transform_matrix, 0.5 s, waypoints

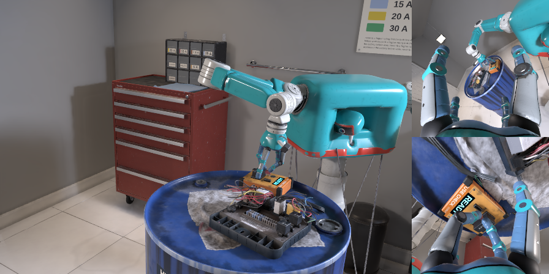R 306 -449 954, -6 -7 -100, -73 -67 9, 6, tips 0 -6 122, 75 0 122, 0 13 123, -75 0 122. L 424 37 1200, -38 -92 -10, -92 38 4, 126, tips 0 73 123, 73 0 123, 0 -73 123, -73 0 123. Camera 1312 -923 1397, -92 24 -30, 24 97 4
right matrix: 0.677 -0.733 -0.061 0.306 -0.736 -0.674 -0.070 -0.449 0.010 0.093 -0.996 0.954; gripper: 0.006; thumb: 0.000 -0.006 0.122; index: 0.075 0.000 0.122; middle: 0.000 0.013 0.123; ring: -0.075 0.000 0.122
left matrix: 0.000 -0.924 -0.383 0.424 -0.111 0.380 -0.918 0.037 0.994 0.043 -0.102 1.200; gripper: 0.126; thumb: 0.000 0.073 0.123; index: 0.073 0.000 0.123; middle: 0.000 -0.073 0.123; ring: -0.073 0.000 0.123

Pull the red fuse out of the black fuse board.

right matrix: 0.677 -0.733 -0.062 0.307 -0.736 -0.673 -0.070 -0.448 0.010 0.093 -0.996 0.942; gripper: 0.000; thumb: 0.000 0.005 0.114; middle: 0.000 -0.007 0.110
left matrix: 0.000 -0.924 -0.382 0.424 -0.111 0.380 -0.918 0.037 0.994 0.042 -0.103 1.200
